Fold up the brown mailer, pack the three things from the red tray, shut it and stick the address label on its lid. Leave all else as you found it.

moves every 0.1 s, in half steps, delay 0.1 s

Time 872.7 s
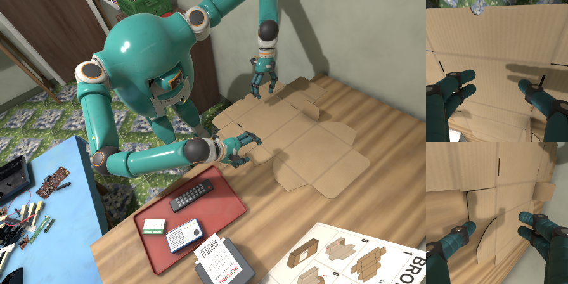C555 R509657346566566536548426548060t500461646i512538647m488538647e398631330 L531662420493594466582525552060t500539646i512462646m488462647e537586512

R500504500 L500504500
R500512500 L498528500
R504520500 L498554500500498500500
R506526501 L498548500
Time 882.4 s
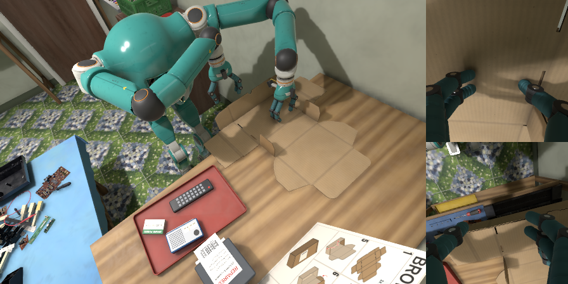C555 R491649409511599493587493549080t500451645i512548647m488547647e439602355 L549673398507599487580502560060t500539645i512462647m488462647e548605479

R483544492500456516500
R499564488501478508500
R515560475
R531528459e493508491
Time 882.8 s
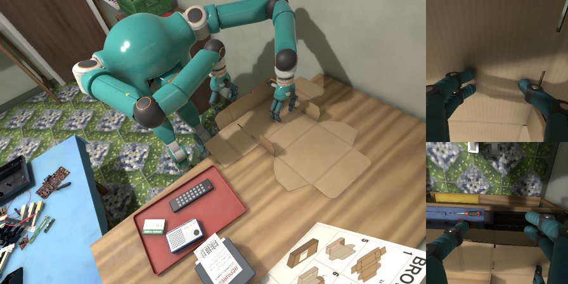C555 R488660407503600496572501569080t500451645i512548647m488547647e438608354 L549673398507599488580502560060t500539646i512462647m488462647e548605479

R535502456498490500500
R526496467498470500500 Lt500500499
R519500478500454502500
R520500484500448502500t500501500
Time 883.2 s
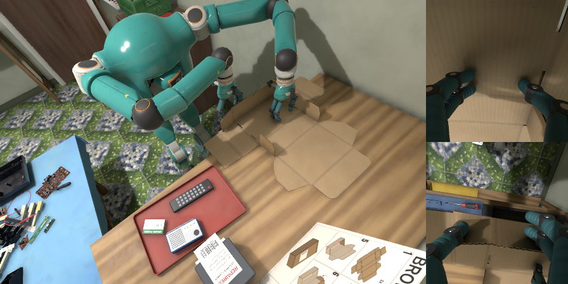C555 R494661399503600496561501579080t500451645i512548647m488547646e437608353 L549673398507599488580502560060t500539645i512462647m488462647e548605479

R517500490498456502500 Li500501501
R511500495498478500500 Lt500500501
hold
R502500500
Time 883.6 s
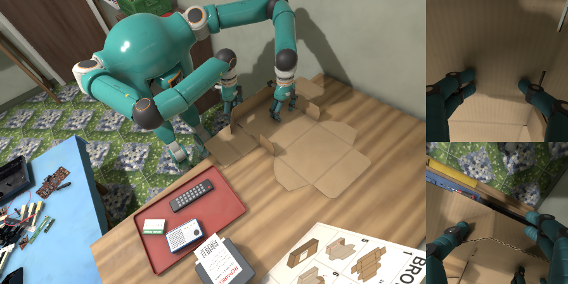C555 R497661397503600496540502592079t500451645i512548647m488547646e437608353 L549673398507599488580502560060t500539646i512462647m488462647e548605479

hold
R506500501500490502500t500508500i500493500m500492500
R514500498500472502500t500512500i500488500m500488500
R521500496498458502500i500488500m500488500
R522500498498454502500t500510500i500488500m500488500
